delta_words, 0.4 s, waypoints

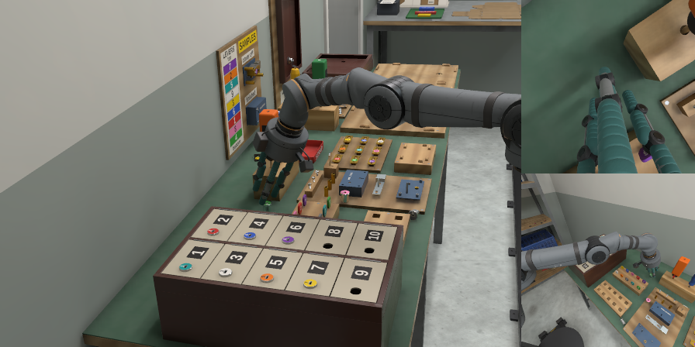R -34 706 1442, -32 91 25, 18 -20 96, 40. Base. Camera 755, -3 41 91, 100 6 0

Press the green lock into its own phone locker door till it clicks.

R left 2 down 6 tipaway 0 B500500500
